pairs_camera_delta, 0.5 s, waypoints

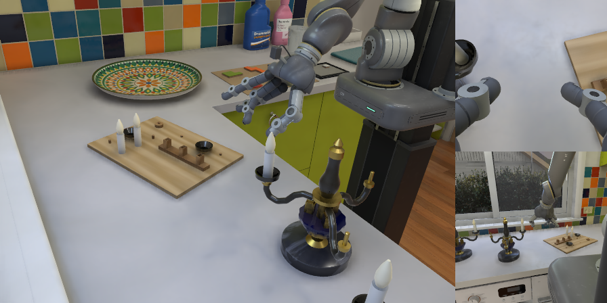R 77 -67 919, -57 82 3, -56 -41 72, 65, tips 0 -45 176, 30 124 157, 0 43 178, -30 122 159. Camera 609, 5 -86 -50

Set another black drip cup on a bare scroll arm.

position x=-74 y=-48 z=+181 rotation rx=+5.2 ry=+31.7 rz=+3.2 grip=+1 thumb thumb_x=+0 thumb_y=+0 thumb_z=+0 index index_x=+0 index_y=-1 index_z=+0 middle middle_x=+0 middle_y=+1 middle_z=+0 ring ring_x=+0 ring_y=+3 ring_z=-3
